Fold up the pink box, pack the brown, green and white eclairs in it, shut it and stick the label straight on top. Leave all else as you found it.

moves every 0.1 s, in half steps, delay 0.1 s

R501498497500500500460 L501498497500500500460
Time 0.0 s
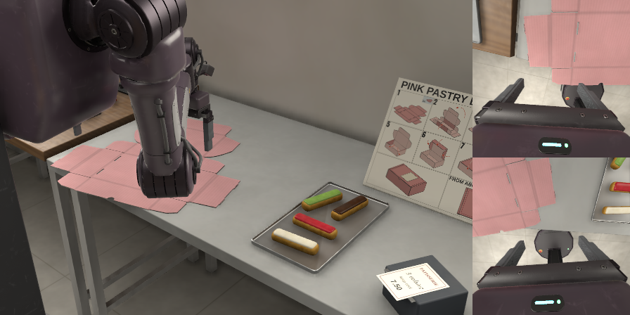C529 R465664552500600500585500447110e465631464 L373682614500600500585500447110e369631524

R499510498502500499460 L514504487502500499460
R496530500505500497460 L536514472505500497460
R492550502511498495460 L560526454511498495460
R488562503514498493460 L576532440514498493460
R488570503515498491460 L584538434515498491460
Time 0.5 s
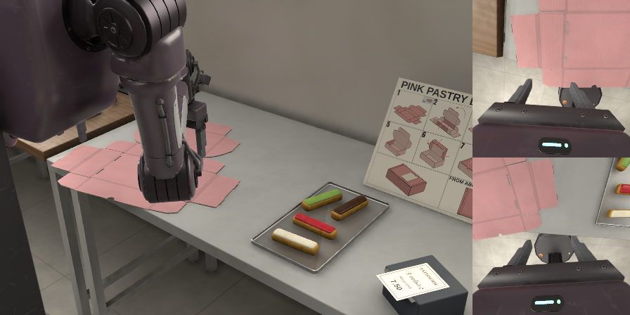C529 R464672553503600505586500448073e466632461 L383687608503600505585500448070e370632516

R487572506517498490460 L587540435515498491460
R486572509518498491460 L585540436515498491460
R486572509516498492463 L585540436517500490466
R488572508516500492500 L585538436517500490500
R488572508516498492500 L585538436515498491500
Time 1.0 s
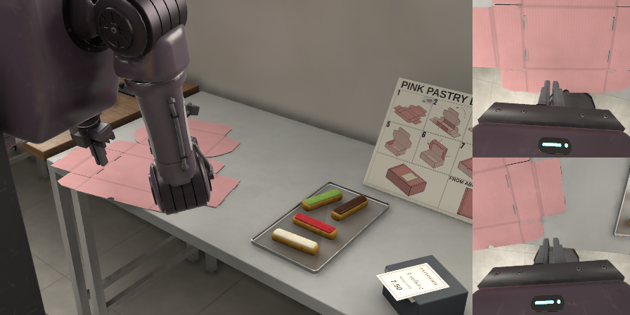C529 R460692556512597520586500449001e471632456 L406698590512597520586500449000e369633495

R489562505514498491500 L573534444514498491500
R490546502513498494500 L555526457510498493500
R495526503 L534514473507500497500
R497510499504500498500
L501500497
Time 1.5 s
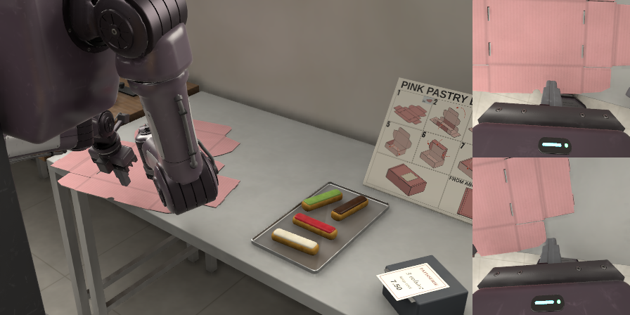C529 R458705557517594530587500450000e473632456 L421705578517594530587501450000e364632488

hold
hold
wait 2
R500496496 L501496497
hold
hold
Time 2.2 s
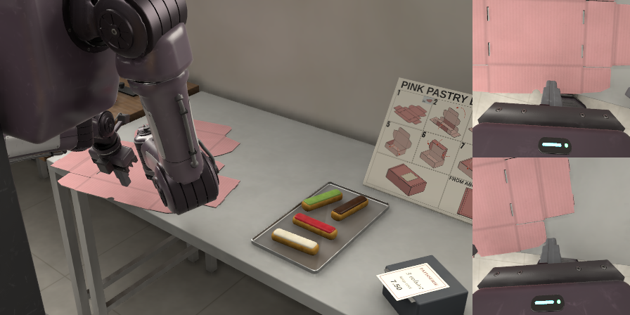C529 R458705557517594530587500450000e474632456 L421705578517594530587500450000e364632488

hold
B503502501
B511507502
B522514505
B532521507
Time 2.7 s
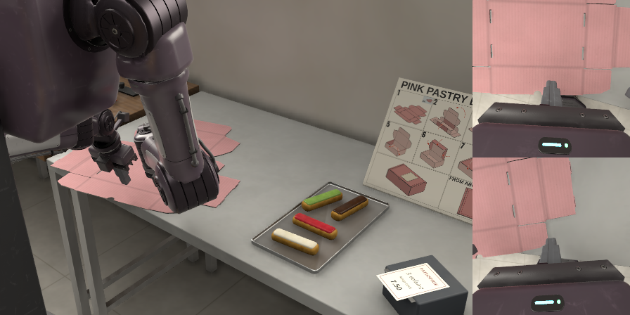C529 R458705559517594531587500451000e473632458 L421704581516594531587501450000e364632490

B540526509
B545530510
B548531511
B547531510
R499498494500500500500 B544529510
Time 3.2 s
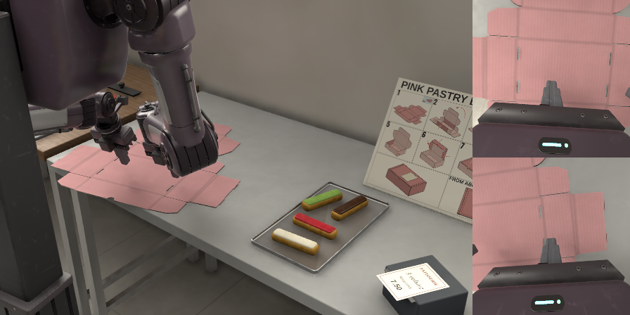C529 R453705591516594531589500454000e472632487 L415705611515594530589500454000e362632515

B538525509
B531520507
B522514505
B512508503
R501496493
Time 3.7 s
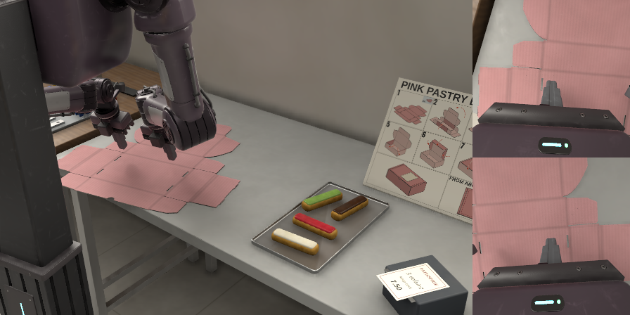C529 R448705613515594531590500456000e471632512 L410705632515594531590500456000e360632536

hold
hold
hold
hold
R501518502 L501518502
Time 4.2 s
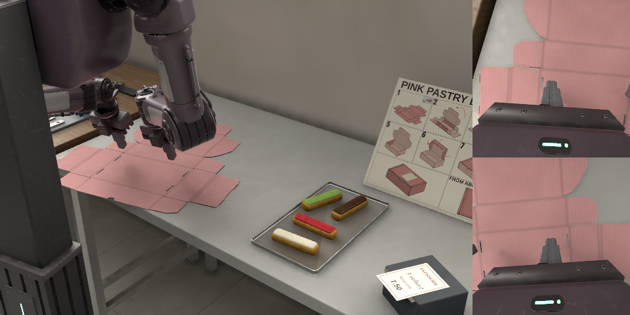C529 R448705612515594531590500456000e471632513 L410705631515594531590501456000e360632537

R500532496 L500532496
R499536494 L499536494
R499534494500500500500 L500534496499500498500
R498526496 L501528497
R500518500 L499520498
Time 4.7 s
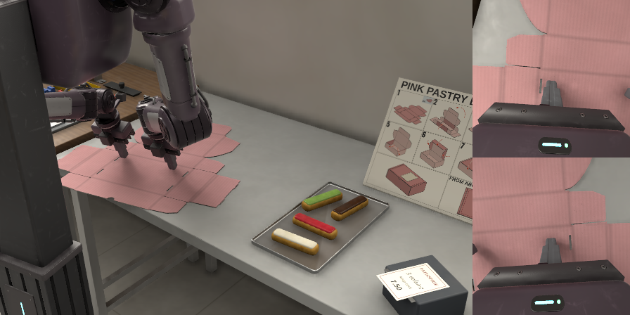C529 R448714612515594531590500456000e468632515 L410714631515594530590500456000e362633539

R500510500
L499506498
hold
hold
R504510498 L504510498
R508514498 L508514498
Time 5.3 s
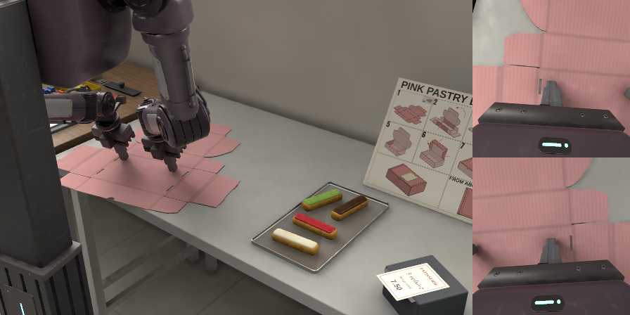C529 R448715612515594531590500456000e468632516 L410715631515594531590500456000e362633539

R519514498498502501500 L520514500
R534514497 L533514500498502501500
R552514498 L553514499500504500500
R565514498499504498500 L566514500499504498500
R507502501500500500500 L507502501500500500510 B500500500
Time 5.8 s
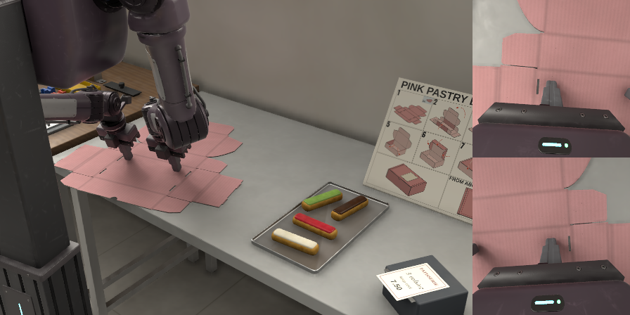C529 R452715612514594531590501456000e469632515 L414715631514594531590501456000e363633542

L501500502500500500505
L499502503
R496502500500500500500
hold
hold
